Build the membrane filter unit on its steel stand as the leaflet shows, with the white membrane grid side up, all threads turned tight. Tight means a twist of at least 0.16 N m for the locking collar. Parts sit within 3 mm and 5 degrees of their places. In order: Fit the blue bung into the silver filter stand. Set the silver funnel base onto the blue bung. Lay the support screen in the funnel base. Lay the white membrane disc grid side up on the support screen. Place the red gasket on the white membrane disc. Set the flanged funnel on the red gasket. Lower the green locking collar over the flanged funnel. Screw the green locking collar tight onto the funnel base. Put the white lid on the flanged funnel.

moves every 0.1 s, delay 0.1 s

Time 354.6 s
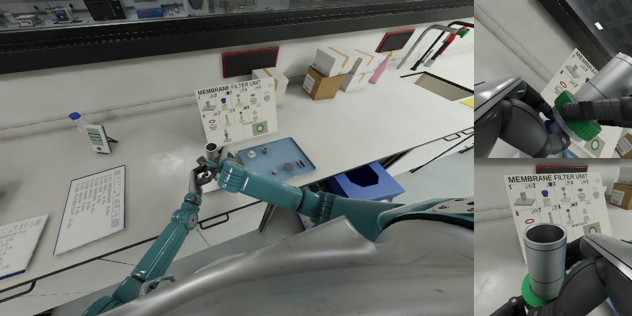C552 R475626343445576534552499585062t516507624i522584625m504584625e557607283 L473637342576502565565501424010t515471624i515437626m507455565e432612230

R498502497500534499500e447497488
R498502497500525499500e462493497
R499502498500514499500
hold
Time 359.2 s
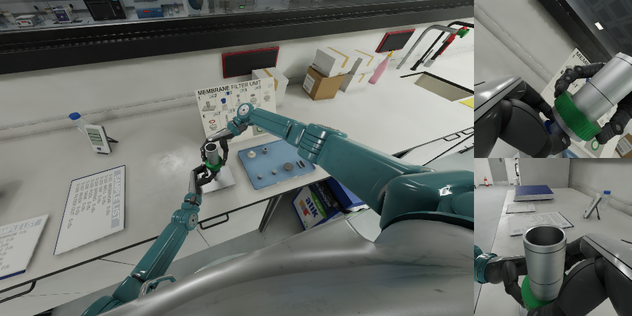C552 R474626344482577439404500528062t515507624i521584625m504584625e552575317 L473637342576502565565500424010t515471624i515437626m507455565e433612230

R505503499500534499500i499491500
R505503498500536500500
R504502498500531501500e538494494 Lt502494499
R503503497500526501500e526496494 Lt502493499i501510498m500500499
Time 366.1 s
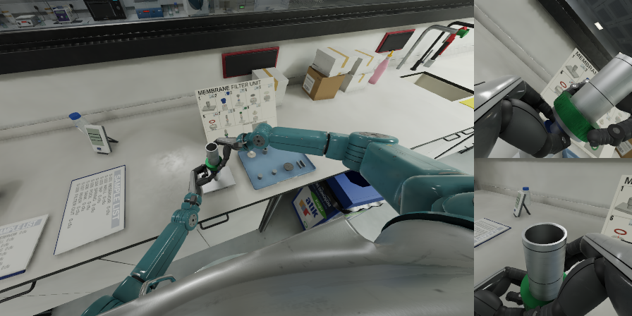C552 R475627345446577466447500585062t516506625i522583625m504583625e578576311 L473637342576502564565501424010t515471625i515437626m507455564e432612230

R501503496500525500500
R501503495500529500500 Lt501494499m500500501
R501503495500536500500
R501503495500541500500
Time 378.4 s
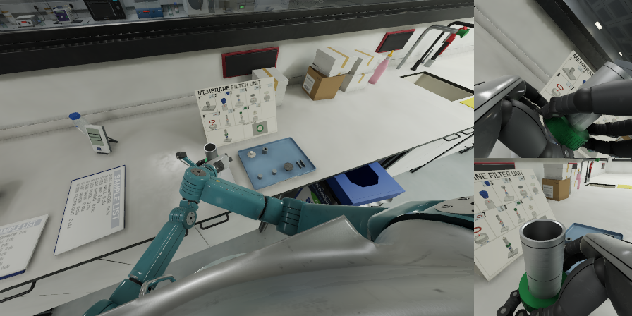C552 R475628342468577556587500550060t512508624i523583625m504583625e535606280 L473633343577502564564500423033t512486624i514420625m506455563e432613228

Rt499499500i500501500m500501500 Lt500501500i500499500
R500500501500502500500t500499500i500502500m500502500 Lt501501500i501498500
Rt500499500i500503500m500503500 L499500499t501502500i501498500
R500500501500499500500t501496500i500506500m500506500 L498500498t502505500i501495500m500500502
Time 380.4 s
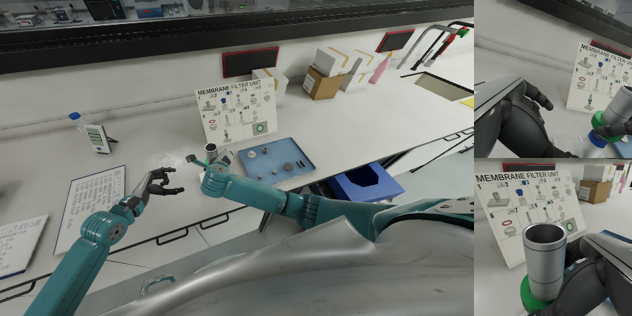C552 R475627343453577543567500575076t515501625i521592625m504592625e550607284 L444621319576549543550500413051t515498624i515408625m506456574e402605207

hold
hold
Rt500502500i500498500m500497500
Rt500504500i500495500m500495500
Rt500504500m500495500
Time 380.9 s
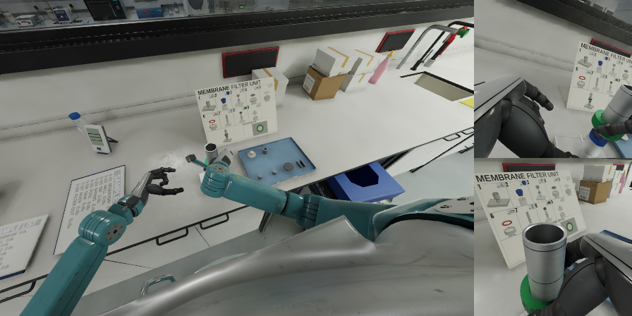C552 R475627343452577543567500575075t515502625i521591625m504591625e549607284 L444621319576550543549500413051t515498624i515408625m506456574e401604207

Rt500504500i500495500m500495500
Rt500499500i500495500m500495500
Rt500499500i500495500m500495500
Ri501500500m500495500
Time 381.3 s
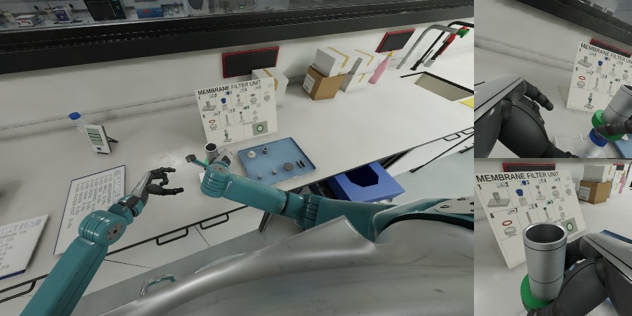C552 R475627343452577543567500575066t515504624i521585625m505585625e549607284 L444621319576550543549500413051t515498624i515408625m506456574e401604207

Rt500503500i500499500m499500500
Rt500509500i500496500m500499500
Rt501514500i499492500m500497500
Rt501514500m500496499
R500500500500502500500t501514500i500490499m500494499
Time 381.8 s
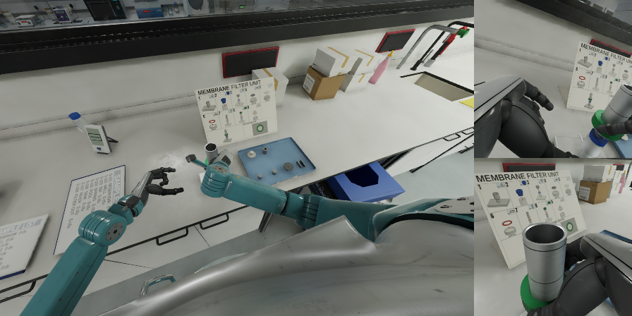C552 R475627343452577543567500575063t515506624i521584626m504583626e549607284 L444621319576550543549500413051t515498624i515408625m506456574e401604207

R500500500500506500500
R499501500500510500500
R498501500500512500500
R499500500500511500500
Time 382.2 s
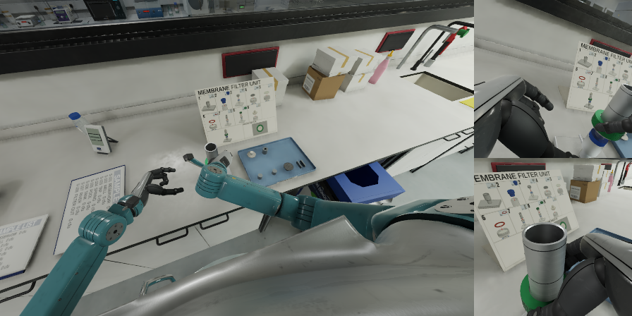C552 R475627343457577547574500567062t515505625i522583625m504582625e546607283 L444621319576550543549500413051t515498624i515408625m506456574e401604207

R499500500500509500500
hold
hold
hold
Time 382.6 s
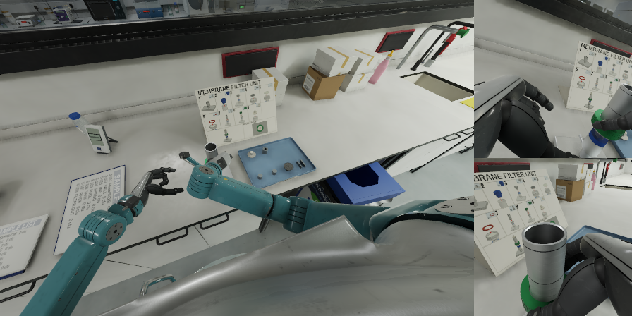C552 R475627343462577551580500560062t515505625i522582625m504582625e540607282 L444621319576550543549500413051t515498624i515408625m506456574e401604207

Rt500507500i500496500m500498500
Rt499500500i500500501m500500501
R500500501t500499500i500501500m500501500
Rt500499500i500501500m500502500
Rt500498500i500502499m500502499
Rt500498500i500503500m500503500
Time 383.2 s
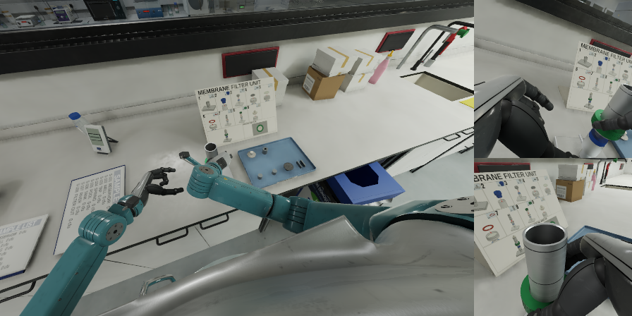C552 R475627343462577551580500560066t515503624i522584626m504584625e540607282 L444621319576550543549500413051t515498624i515408625m506456574e401604207

Rt500492500i500511500m500511500
Rt500489500i500514500m500514500
Rt500493500
Rt500499500i499505500
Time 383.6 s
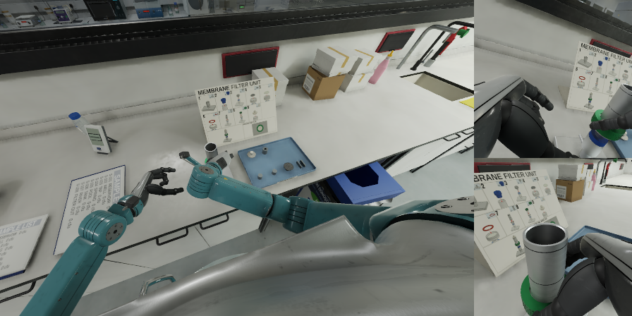C552 R475627343462577551580500560088t515494624i522597626m504596625e540607282 L444621319576550543549500413051t515498624i515408625m506456574e401604207

hold
hold
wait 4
R502499499500499500500
R504498498500497500500
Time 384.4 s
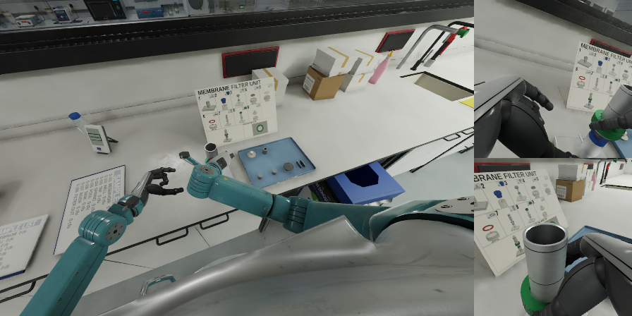C552 R475627343462577551580500560090t515495625i521600626m504599625e540607282 L444621319576550543549500413051t515498624i515408625m506456574e401604207

R509496496500494500500
R515494494500489500500e531502503
R520493492500486500500e541501503
R522491490500484500500e544499502
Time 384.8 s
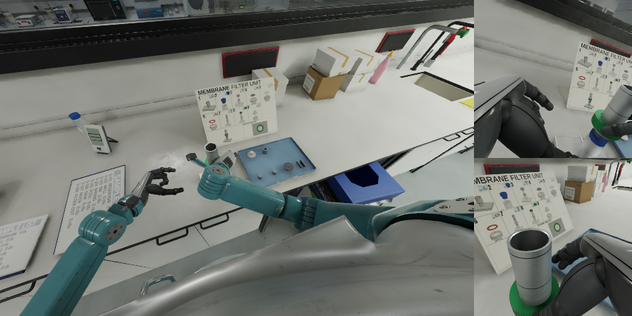C552 R480625341456577546573500569090t515495625i521600626m504599625e548607282 L444621319576550543549500413051t515498624i515408625m506456574e401604207

R522491490500484500500e545496501
R522491490500484500500e545493501
R519492492500486500500
R515494494500489500500 L500500500
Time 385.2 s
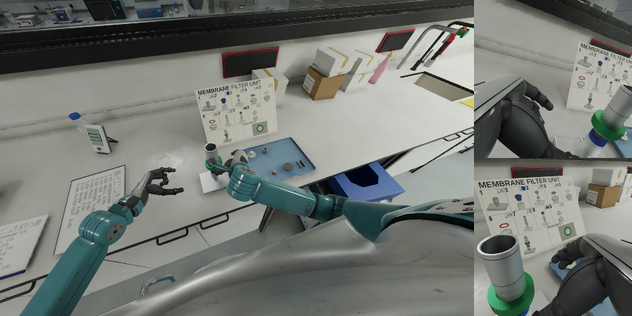C552 R489621336447577535555500584090t515495625i521600626m504599625e566606282 L444621319576550543549500413051t515498624i515408625m506456574e401604207

R509496496500493500500
hold
hold
hold
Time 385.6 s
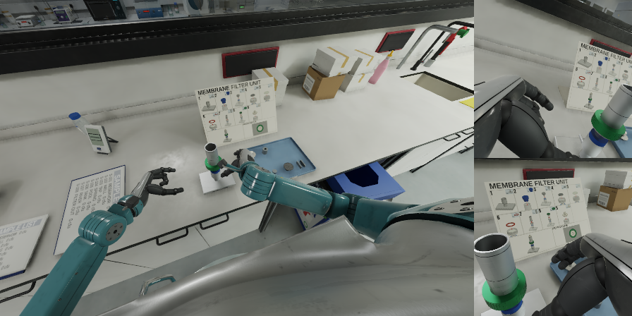C552 R492620335444577531547500588090t515495625i521600626m504599625e575604282 L444621319576550543549500413051t515498624i515408625m506456574e401604207

hold
Rm500499500
Rt500498500i498502500m500486498
Rt500496499i496504499m500459484
Rt500495499i495505499m502449461
Rt500495499m502464455
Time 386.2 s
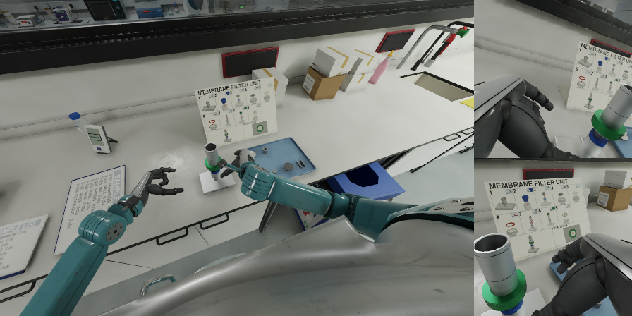C552 R492620335444577531548500588084t515492624i519602625m504580621e575604282 L444621319576550543549500413051t515498624i515408625m506456574e401604207

Rm502485468
Ri499502500
Rm500499495
hold
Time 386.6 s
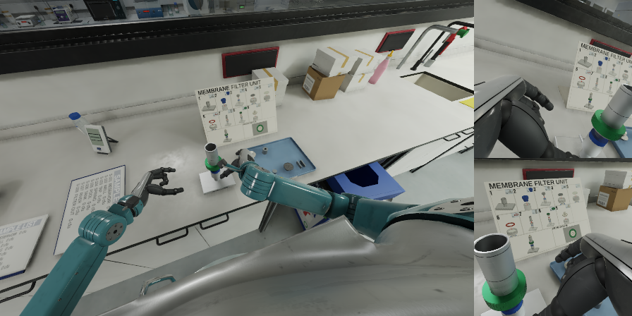C552 R492620335444577531548500588072t515488623i516606624m506544577e575604282 L444621319576550543549500413051t515498624i515408625m506456574e401604207

hold
R505503506500499501500t501510501i500496501
R512508514500498502500t501516501i500491501
R520514523501497503500t500515501i500488501
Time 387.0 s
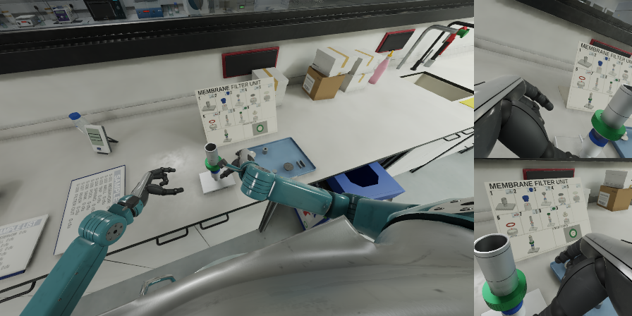C552 R492620336443577530547500588068t515490623i515603625m506544574e576603282 L444621319576550543549500413051t515498624i515408625m506456574e401604207

R526517531502496504500t500513500i500491499e533483503
R531521536502495504500t500514500i500491499e535479504
R533522539502495505500t500513500i500489500e531478503
R534522540502494505500t500512500i500487500
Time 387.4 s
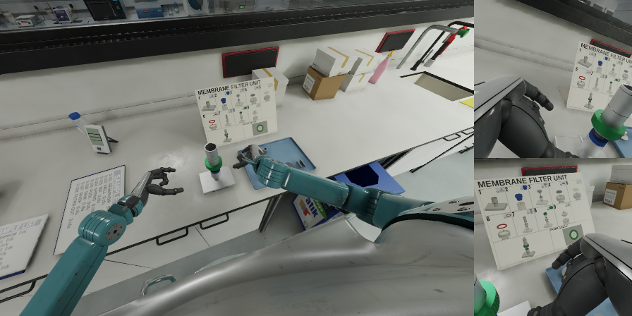C552 R502627348438573529542500591042t515509624i515589625m506544574e589597283 L444621319576550543549500413051t515498624i515408625m506456574e401604207

R534522540502494505500t500504500i500488500
R534524540502495505500t500501500i500495500
R533525539502495505500t500501500i500496500
R530526536502495504500t500502500i500497500
